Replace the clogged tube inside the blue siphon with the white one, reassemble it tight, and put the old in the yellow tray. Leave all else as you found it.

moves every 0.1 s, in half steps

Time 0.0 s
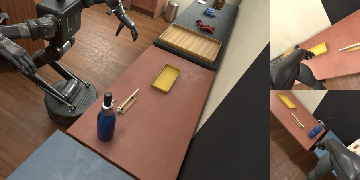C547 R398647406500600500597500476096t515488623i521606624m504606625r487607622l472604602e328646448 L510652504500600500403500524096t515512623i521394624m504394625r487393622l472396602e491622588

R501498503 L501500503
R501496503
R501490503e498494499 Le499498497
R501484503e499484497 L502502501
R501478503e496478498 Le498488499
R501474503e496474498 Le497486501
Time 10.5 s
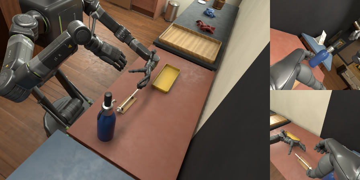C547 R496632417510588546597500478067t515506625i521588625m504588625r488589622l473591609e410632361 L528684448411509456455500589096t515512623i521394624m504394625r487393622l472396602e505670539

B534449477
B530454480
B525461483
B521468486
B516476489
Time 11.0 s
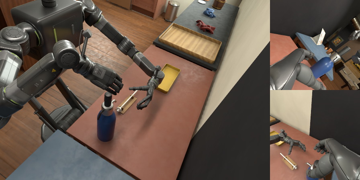C547 R494632381514588545595500470067t515506625i521588625m504588625r488589622l473591609e405632335 L529684409408509463463500593096t515512623i521394624m504394625r487393622l472396602e512671506

B510486493
B504494497
hold
hold
hold
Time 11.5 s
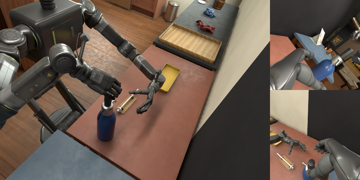C547 R493632376514588545595500469067t515506625i521588625m504588625r488589622l473591609e404632330 L529684404407508464464500593096t515512623i521394624m504394625r487393622l472396602e513671501

hold
hold
hold
hold
hold
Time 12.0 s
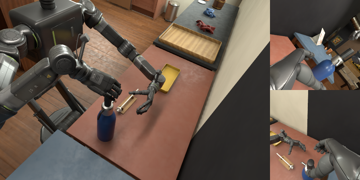C547 R494632375514588545595500469067t515506625i521588625m504588625r488589622l473591609e404632330 L529684403407509464464500593096t515512623i521394624m504394625r487393622l472396602e513670500

hold
hold
E507503
E528511
E560524
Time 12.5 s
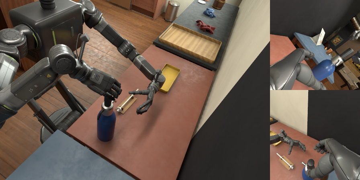C547 R493632375514588545595500469067t515506625i521588625m504588625r488589622l473591609e404632330 L529684404407509464464500593096t515512623i521394624m504394625r487393622l472396602e513670500

E595537
E624548
E642555
E646558
E638555
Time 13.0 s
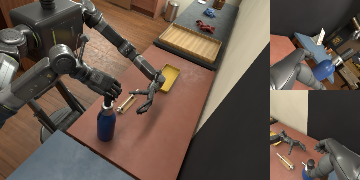C547 R493632376514588545595500469067t515506625i521588625m504588625r488589622l473591609e404632330 L529684404407509464464500593096t515512623i521394624m504394625r487393622l472396602e513670500

E616546
E584533
hold
hold
hold
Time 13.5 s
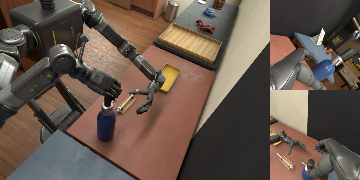C547 R493632376514588545595500469067t515506625i521588625m504588625r488589622l473591609e404632330 L529684404407509464464500593096t515512623i521394624m504394625r487393622l472396602e513670500

hold
hold
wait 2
R503508510500502500500 L488508487
R508516514500506500500 L476520471
R506514513 L463530456
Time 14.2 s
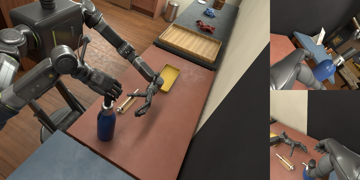C547 R495634377516588544594500467067t515506625i521588625m504588625r488589622l473591609e404633331 L526687400407508464464500593096t515512623i521394624m504394625r487393622l472396602e512671498

L457534449
R499500502 L454536444
L457536448
L463530456
L473522468499498498500
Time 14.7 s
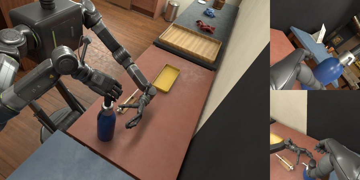C547 R495635377516588545594500466067t515506625i521588625m504588625r488589622l473591609e405633331 L515696387407508464464500593096t515512623i521394624m504394625r487393622l472396602e506675487

L485510483
L495502497
hold
hold
hold
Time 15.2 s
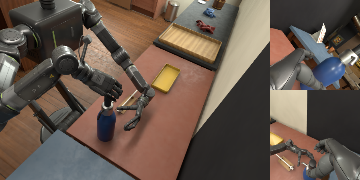C547 R495635377516588545594500466067t515506625i521588625m504588625r488589622l473591609e405633331 L514697385407509463463500593096t515512623i521394624m504394625r487393622l472396602e505675485

R499524502 L482498495
R499550502 L466498489501500502500
R497570503498498499500 L452498484e491514511
R499572502 L450498483
R499574504500498500500 L450498483
